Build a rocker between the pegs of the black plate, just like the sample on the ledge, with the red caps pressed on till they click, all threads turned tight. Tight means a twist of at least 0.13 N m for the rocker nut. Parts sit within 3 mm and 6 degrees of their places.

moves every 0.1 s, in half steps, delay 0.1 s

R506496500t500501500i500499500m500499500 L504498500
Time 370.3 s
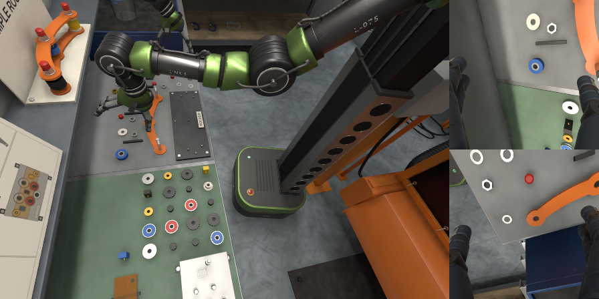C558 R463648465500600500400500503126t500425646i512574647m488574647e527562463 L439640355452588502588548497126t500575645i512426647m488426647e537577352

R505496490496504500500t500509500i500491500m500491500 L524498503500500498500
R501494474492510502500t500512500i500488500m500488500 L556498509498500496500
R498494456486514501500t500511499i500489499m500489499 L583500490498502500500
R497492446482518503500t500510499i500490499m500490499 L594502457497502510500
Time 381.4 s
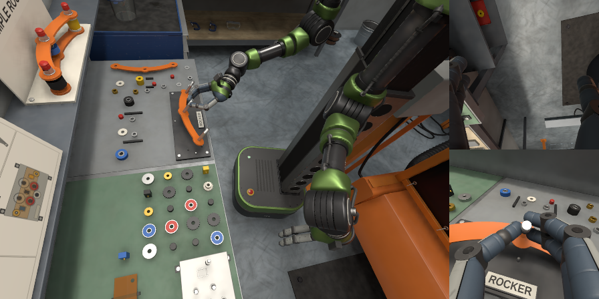C558 R487650389411526463457479588001t500490644i512508646m488509646e604606460 L577655271497600492599502489126t500575645i512426647m488426647e602606353

R500518498
R500510500
R502502502
hold
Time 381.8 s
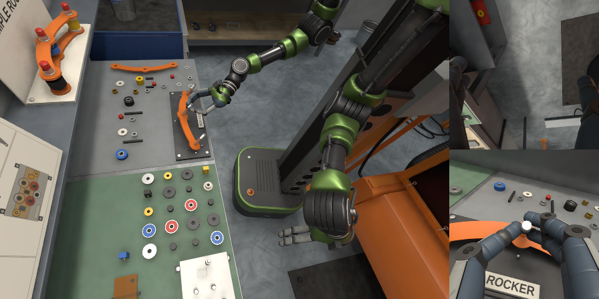C558 R487654388409526468462475589001t500490644i512508646m488509646e603606459 L577655271497600492599502489126t500575645i512426647m488426647e602606353

hold
R502500502502502498500
R498504502504502492500
R490506499507500482500
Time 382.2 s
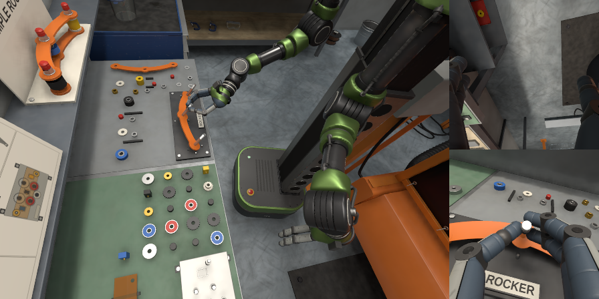C558 R487655388409527468462475589001t500490644i512508646m488509646e603606459 L577655271497600492599502489126t500575645i512426647m488426647e602606353

R484504497507500472500
R484504499506500470500
R488504499505502472500
R492504500505500476500
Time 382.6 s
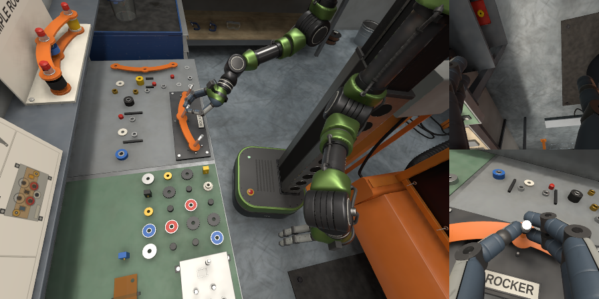C558 R484656388413539470459476588001t500490644i512508646m488509646e599606457 L577655271497600492599502489126t500575645i512426647m488426647e602606353

R494504500505500478500
R494504502503500478500
R494504502503500478500
R492506500503500476500
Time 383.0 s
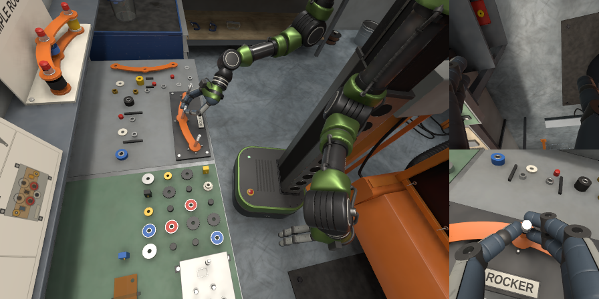C558 R482657387421554472455480587002t500490644i512509646m488509646e594605455 L577655271497600492599502489126t500575645i512426647m488426647e602606353

R488508499505500476500
R486510499505500474500
R488512499505500474500t500511496i500490496m500488495
R494508502t500504499i500496499m500496499
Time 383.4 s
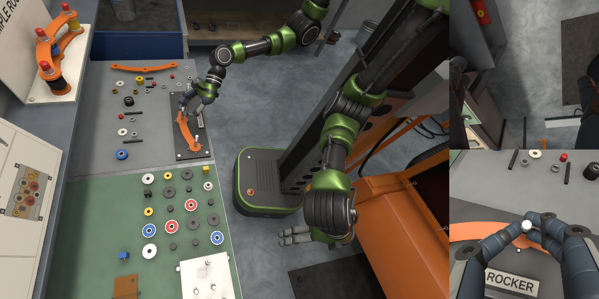C558 R479659387430566473453485587002t500490644i512509646m488509646e587604452 L577655271497600492599502489126t500575645i512426647m488426647e602606353

R500504502t500499500i500501500m500501500
R502502502500500498500t500498500i500502500m500502500
Rt500497500i500503500m500503500
Rt500496500i500503499m500504500
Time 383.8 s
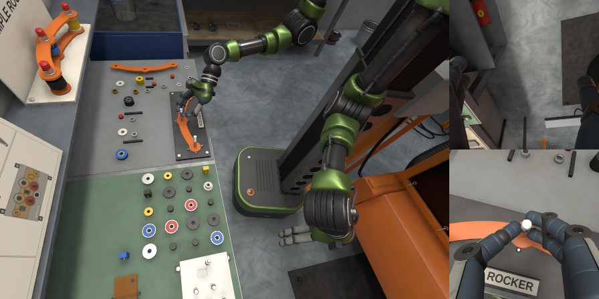C558 R478660387435572475451487586006t500488645i512511647m488511646e584603451 L577655271497600492599502489126t500575645i512426647m488426647e602606353

Rt500487500i500514499m500513500
R502498502t500488501
Ri500510500m500509500
hold
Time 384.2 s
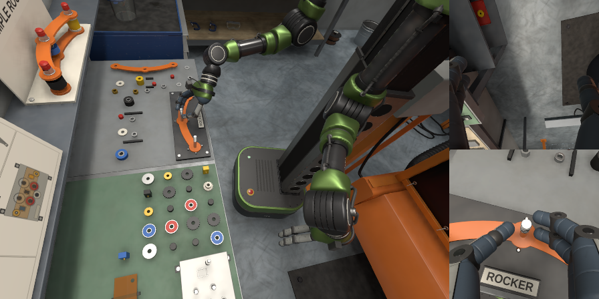C558 R478661387436572474451487586026t500478645i512521646m488521646e584603451 L577655271497600492599502489126t500575645i512426647m488426647e602606353

hold
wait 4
R500500502
hold
hold
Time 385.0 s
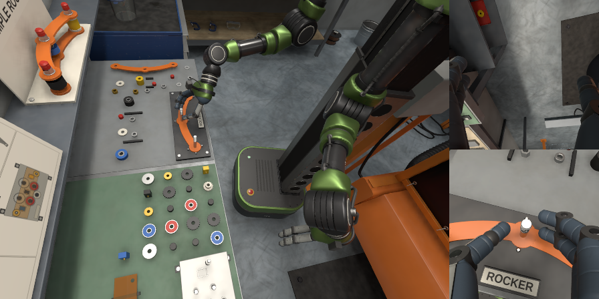C558 R478661387436572474451487586033t500475645i512525646m488525646e584603451 L577655271497600492599502489126t500575645i512426647m488426647e602606353

hold
Rt500499500i500500501m500501500
Rt500492502i500507502m500507502
Rt500477504i500522504m500523504
Rt500462502i500533502m500536502
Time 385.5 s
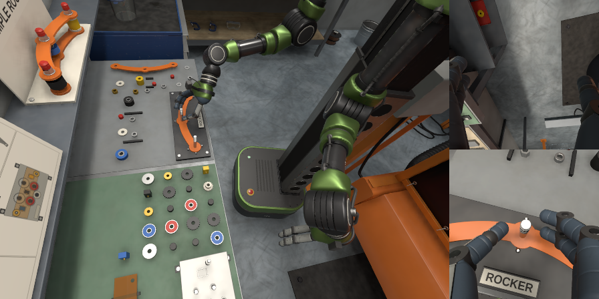C558 R478661387436572474451487587037t500472646i512527647m488527647e583603451 L577655271497600492599502489126t500575645i512426647m488426647e602606353

Rt500462498i500540498m500536498
Rt500474496i500529496m500527496
Rt500486497m500516497
hold
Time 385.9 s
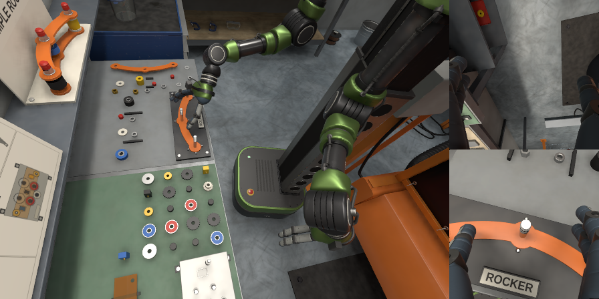C558 R478661387436572474451487586125t500428647i512571648m488569648e583603451 L577655271497600492599502489126t500575645i512426647m488426647e602606353

hold
R502468502t500504500i500496500m500496500
R502440508500502500500t500512500i500488500m500488500
R503432526500512494500i500488500
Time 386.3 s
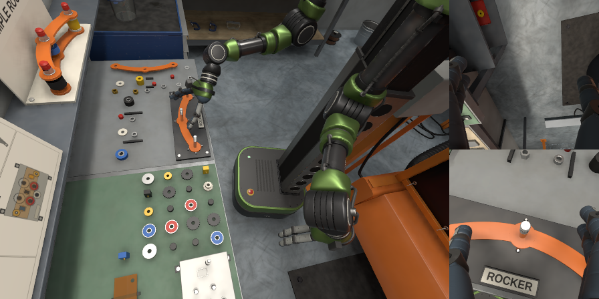C558 R478660387436572474451487586126t500426646i512572647m488573647e584603451 L577655271497600492599502489126t500575645i512426647m488426647e602606353

R503444548503522490500t500510499i500489499m500490499
R502462578503526488500t500510499i500489499m500490499
R501474598503526488500t500511500i500488500m500489500
R501484598503528486500t500512500i500487500m500488500
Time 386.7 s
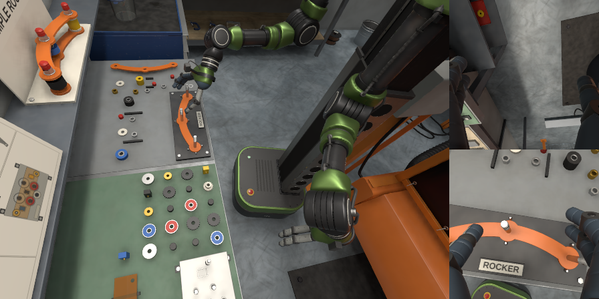C558 R478649397437576483462489592096t500442646i512555646m488556646e587604453 L577655271497600492599502489126t500575645i512426647m488426647e602606353

R502490584503530484500t500512499i500487495m500488498
R500494568501534482500t500511494i500488490m500488493
R501496562501536482500t500512488i500487485m500487487
R501498562499538482500t500513486i500489489m500488487
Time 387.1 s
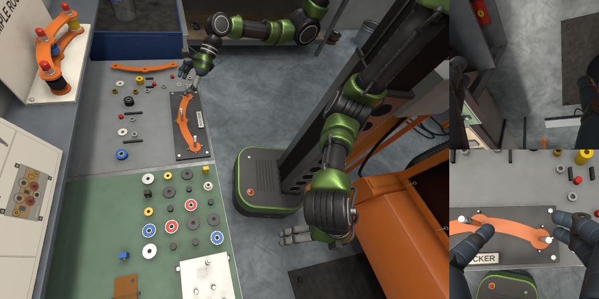C558 R478647412443582495479491597064t500457642i512537639m488540642e589605456 L577655271497600492599502489126t500575645i512426647m488426647e602606353

R500496566497538482500t500511490i500496494m500491491
R500498572497538482500t500504494i500497498m500497496
R500496576497536482500t500503498m500498499
R500496580495536482500i500499500
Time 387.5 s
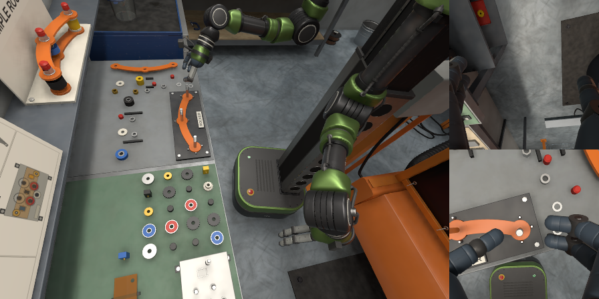C558 R478647425454588506502494600044t500469630i512529630m488530631e589605457 L577655271497600492599502489126t500575645i512426647m488426647e602606353

R500496582493538482500
R500498584493538482500
R499498586493538484500
R499498588491536483500
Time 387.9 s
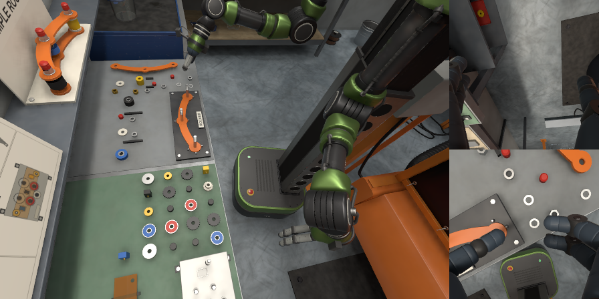C558 R478647439467594511524497597041t500471629i512529630m488529631e587604458 L577655271497600492599502489126t500575645i512426647m488426647e602606353

R501498588489538485500
R501498588489538485500
R501500588489538485500
R499498590487536487500
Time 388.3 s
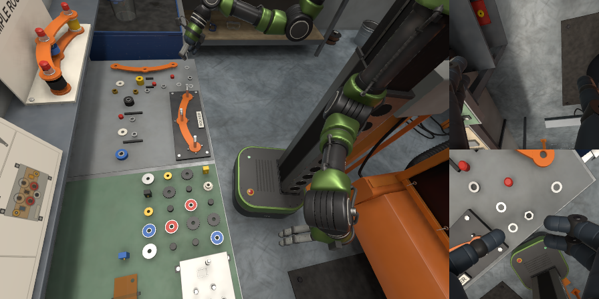C558 R478647455479597511546500589041t500471629i512529630m488529631e584604461 L577655271497600492599502489126t500575645i512426647m488426647e602606353

R499498590487536487500
R501498590487536489500
R501498586487536489500
R502500578486534491500
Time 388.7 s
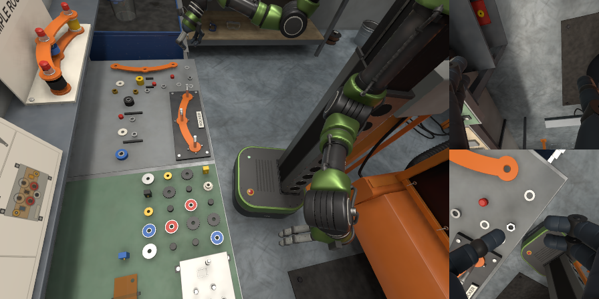C558 R478647470487599506563503577041t500471629i512529631m488529631e581603464 L577655271497600492599502489126t500575645i512426647m488426647e602606353

R500498566488528493500
R502498542492518496500
hold
R502498504500502500500
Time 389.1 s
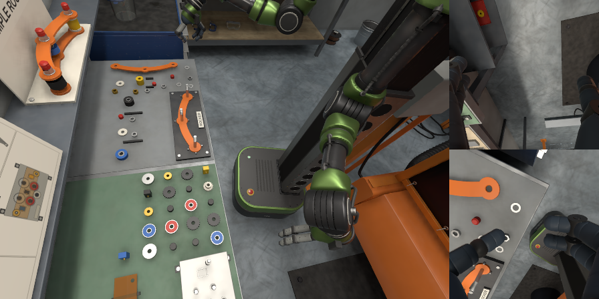C558 R478647482493600500577505564041t500471629i512529631m488529631e578602468 L577655271497600492599502489126t500575645i512426647m488426647e602606353

R502498500
hold
hold
hold
B503500502
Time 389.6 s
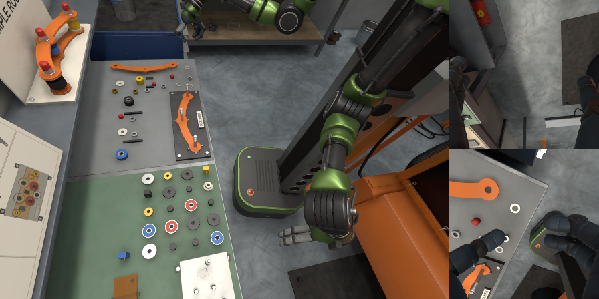C558 R478647482493600500577505564041t500471629i512529631m488529631e578602468 L577655271497600492599502489126t500575645i512426647m488426647e602606353

B511501508
B522503516
B533504524
B542505530
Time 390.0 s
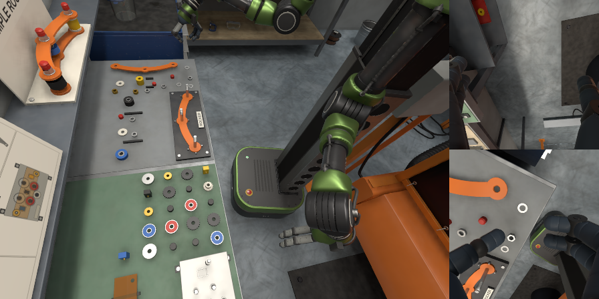C558 R475646480492600500576506565041t500471629i512529631m488529631e571602467 L577655270497600492600503491126t500575645i512426647m488426647e598606352

B549506534
B551507536
B551507536
L506500499 B547506534
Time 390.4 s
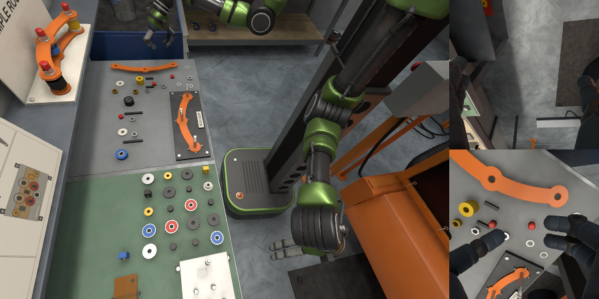C558 R448647463493600499569505572041t500471629i512529631m488529631e545602459 L570655264498600491600502500126t500575645i512426647m488426647e583606348

B541505530
B533504524
B523503516
B511501508
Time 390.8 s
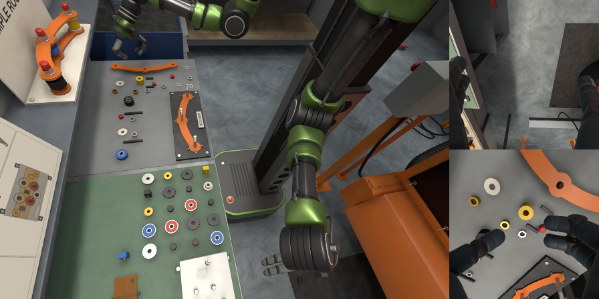C558 R421647442493600499561505579041t500471629i512529631m488529631e522602450 L563655257499600491599502511126t500575645i512426647m488426647e570606343

hold
hold
hold
hold
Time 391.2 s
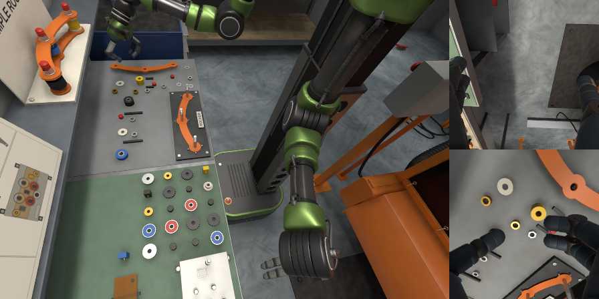C558 R418647439493600499560505580041t500471629i512529631m488529631e519602448 L563655256499600491599502512126t500575645i512426647m488426647e568606342

hold
hold
hold
hold
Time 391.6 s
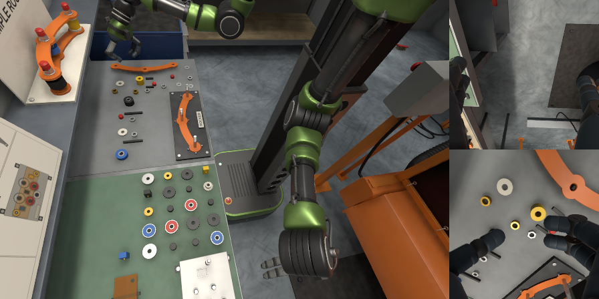C558 R418647439493600499560505580041t500471629i512529631m488529631e518602448 L563655256499600491599502512126t500575645i512426647m488426647e568606341

hold
hold
hold
R490530499
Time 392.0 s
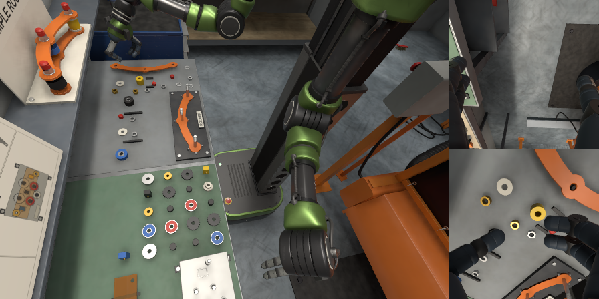C558 R418647439493600499560505580041t500471629i512529631m488529631e518602448 L563655256499600491599502512126t500575645i512426647m488426647e568606342

R476562495
R455586491
R439588488
R435576487
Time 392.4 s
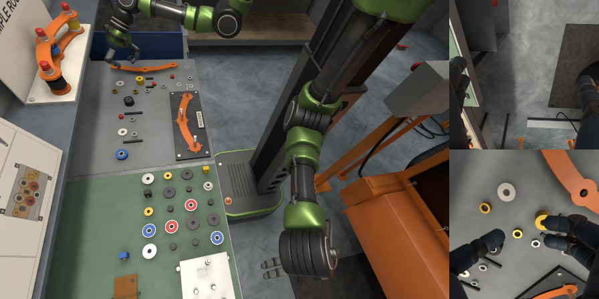C558 R415654438493600499560505580041t500471629i512529631m488529631e515601448 L563655256499600491599502512126t500575645i512426647m488426647e568606342

R443556489
R464530494
hold
hold
